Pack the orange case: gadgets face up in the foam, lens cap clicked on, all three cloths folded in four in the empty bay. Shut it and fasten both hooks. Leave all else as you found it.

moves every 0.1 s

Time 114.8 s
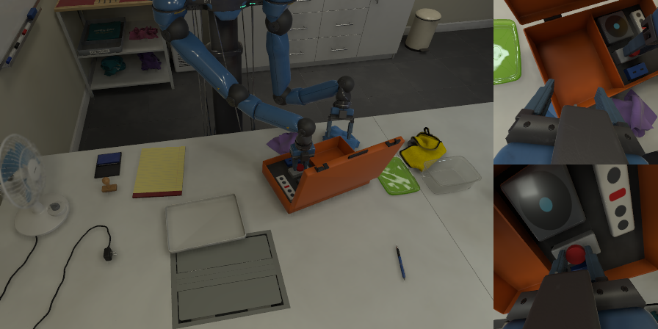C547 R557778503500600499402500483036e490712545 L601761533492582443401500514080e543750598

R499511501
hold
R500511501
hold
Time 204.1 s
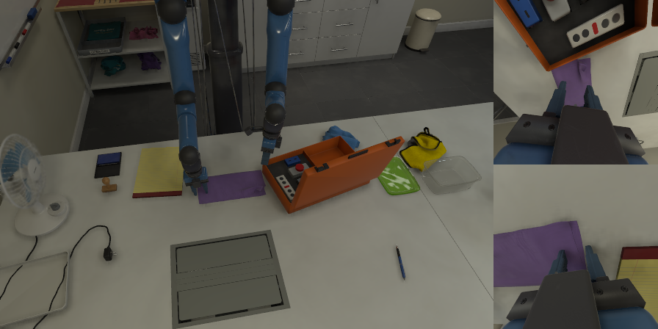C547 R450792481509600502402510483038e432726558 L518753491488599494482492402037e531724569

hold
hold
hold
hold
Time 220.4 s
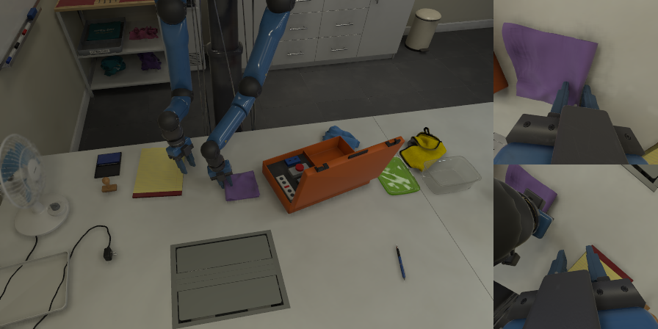C547 R440758484521597485442500418039e427729568 L477791490523597504404524483028e503708552

L503503501500500500495
hold
L502502500
hold
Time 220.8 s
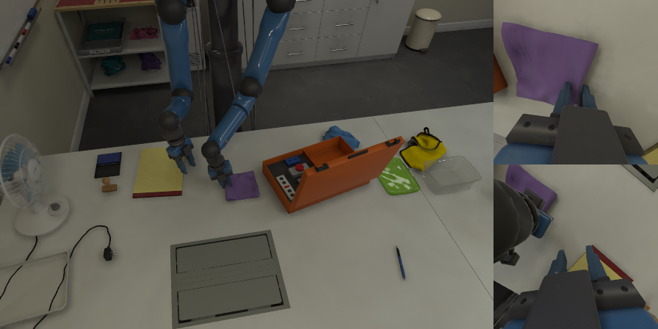C547 R440758484521597485442500418039e427729568 L478792490523597504404523483023e503708552

hold
L502502500500500499494
hold
hold
hold
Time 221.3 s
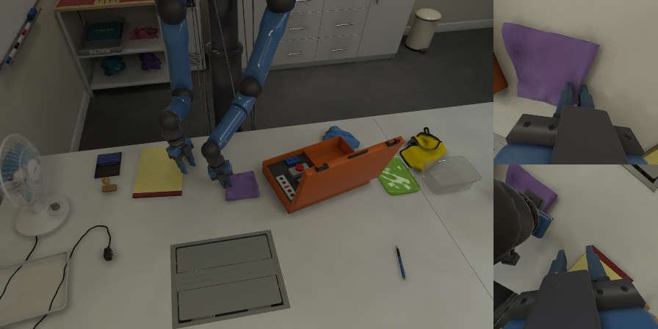C547 R440758484521597485442500418039e427729568 L478792490523597504404524483017e503708552

L502501500500500499494
hold
L500501500
hold
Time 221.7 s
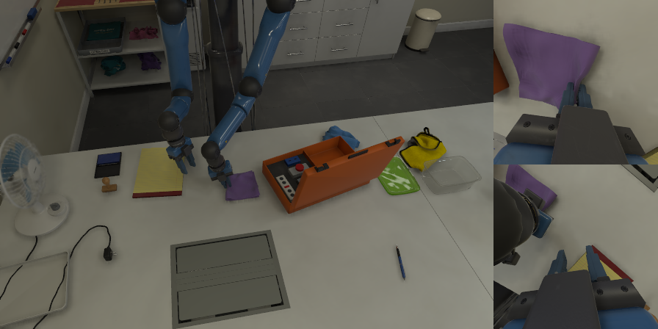C547 R440758484521597485442500418039e427729568 L478792490524597504405525483011e503708552

L500501500500500500497
hold
hold
hold
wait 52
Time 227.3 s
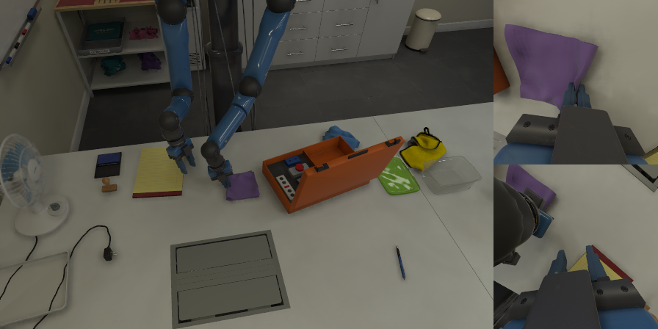C547 R440758484521597485442500418039e427729568 L478792490525597504405525483008e502707552

L501497501
L502490501
L503481500500500501495
L505475501
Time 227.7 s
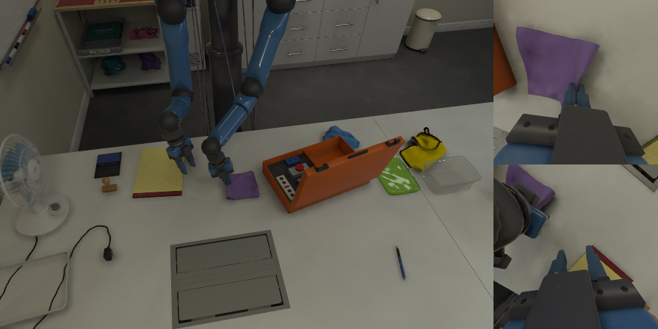C547 R440758484522597485442501418039e427729568 L479786490524597504404524483006e504710554

L507474502499502501500
L509475502498504501500
L511475502496505501500
L513476502495506502500
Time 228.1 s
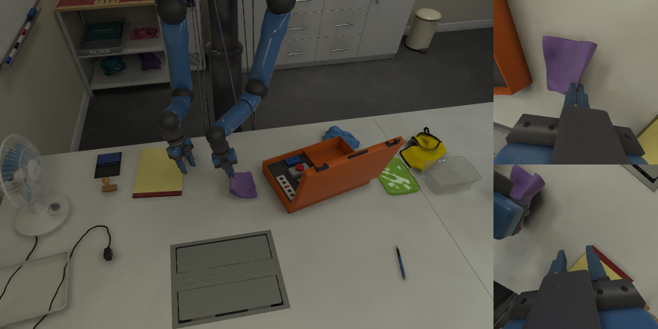C547 R440758484522597485442500418039e427729568 L483774491522598498403521488003e509716561

L514477502495507502500
L513477502495507502500
L514477502495508502500
L515478502495510501500
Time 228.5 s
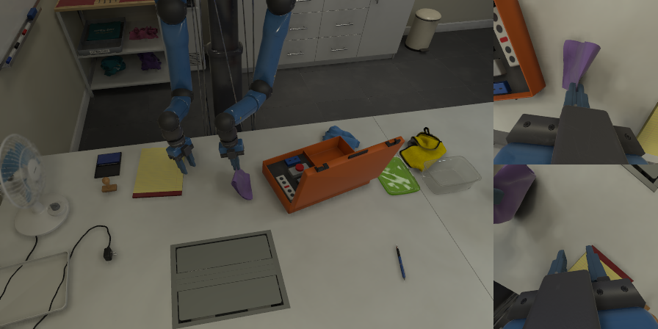C547 R440758484522597485442500418039e427729568 L490764492517598488401517498003e515721568

L515478502494512500500
L516479502494512500500
L516479502494512500500
L516479501494513500500
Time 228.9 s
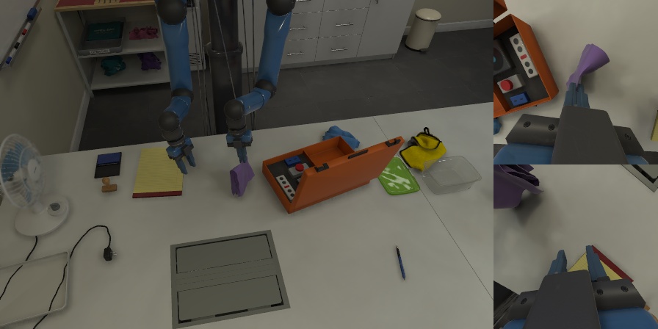C547 R440758484522597485442500418039e427729568 L496756492514596477402517513003e520725574

L515478501494513499500
L514477501494513497500
L514477500495514495500
L514477500495514494500
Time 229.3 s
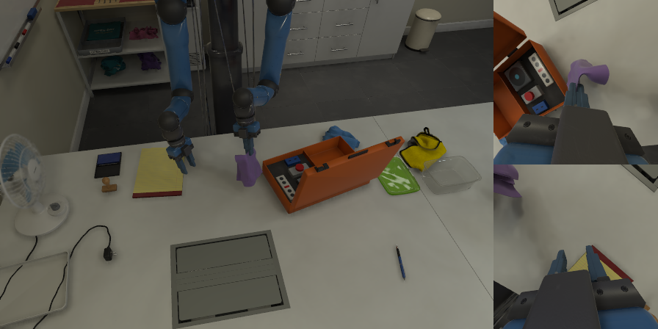C547 R440758484521597485442500418039e427729568 L503744493512593465409524534003e523726579

L513477500494514494500
L512477500494513494500
L510481500496510494500
L507487500497508496500
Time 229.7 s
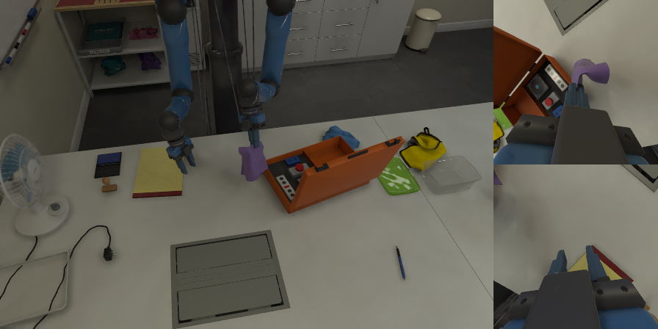C547 R440758484521597485442500418039e427729568 L508735493512589456419535547003e525727581

L504493500
hold
L500500500500500499500
hold
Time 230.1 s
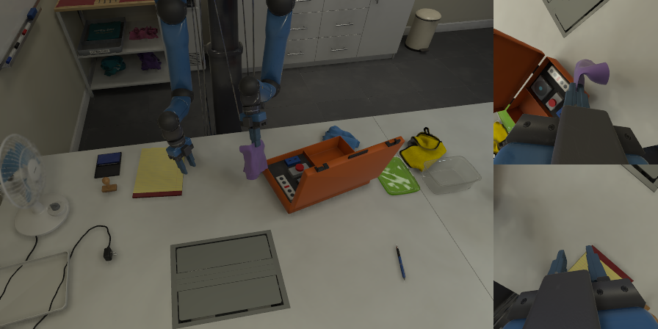C547 R440758484521597485442500418039e427729568 L509734493513588455420536549003e525727581

hold
hold
hold
hold
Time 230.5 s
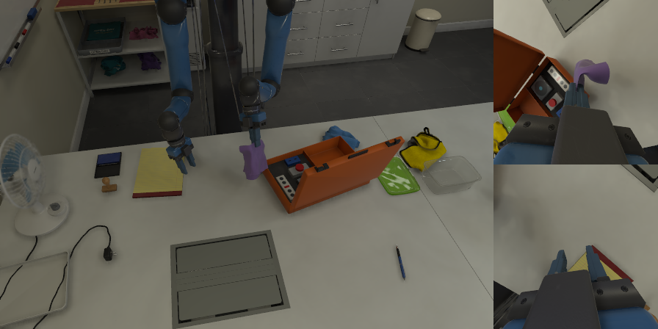C547 R440758484521597485442500418039e427729568 L509734493513588455420536549003e525727581

hold
hold
hold
hold
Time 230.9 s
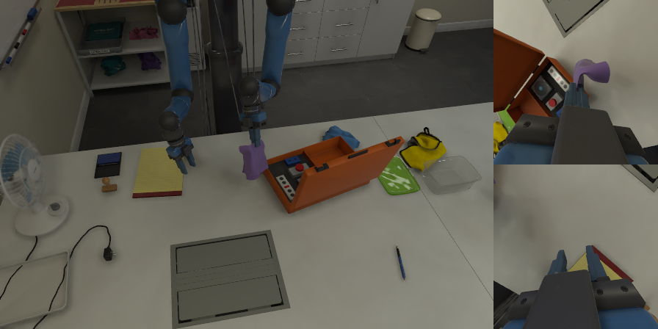C547 R440758484521597485442500418039e427729568 L509734493513588455420536549003e525727581

hold
hold
hold
hold
hold
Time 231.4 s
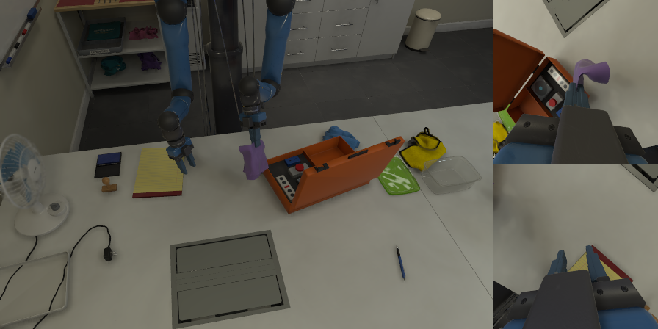C547 R440758484521597485442500418039e427729568 L509734493513588455420536549003e525727581

hold
hold
L506497501500502498500
L513493502501504495500
